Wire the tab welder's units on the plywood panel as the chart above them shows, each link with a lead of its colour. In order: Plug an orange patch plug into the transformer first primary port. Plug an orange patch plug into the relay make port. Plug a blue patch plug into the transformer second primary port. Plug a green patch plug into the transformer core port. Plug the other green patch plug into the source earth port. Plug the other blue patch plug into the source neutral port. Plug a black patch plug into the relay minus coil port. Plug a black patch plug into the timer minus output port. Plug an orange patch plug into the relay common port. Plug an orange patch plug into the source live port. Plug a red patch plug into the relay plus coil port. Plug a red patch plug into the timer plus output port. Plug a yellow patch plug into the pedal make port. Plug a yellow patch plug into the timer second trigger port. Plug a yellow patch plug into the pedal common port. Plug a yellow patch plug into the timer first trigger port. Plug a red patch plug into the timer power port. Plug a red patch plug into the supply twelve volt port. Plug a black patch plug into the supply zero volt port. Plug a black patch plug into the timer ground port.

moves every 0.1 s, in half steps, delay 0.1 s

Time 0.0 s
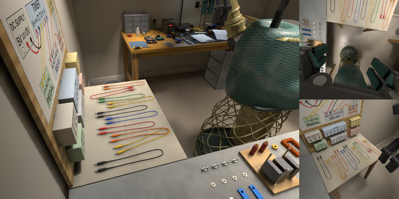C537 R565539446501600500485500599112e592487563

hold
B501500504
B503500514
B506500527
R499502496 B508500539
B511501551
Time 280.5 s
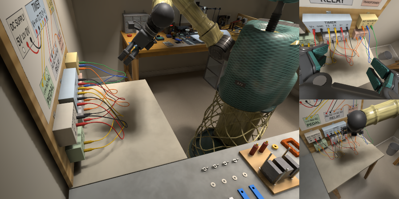C537 R476579437437577513520500598112e521514548

done
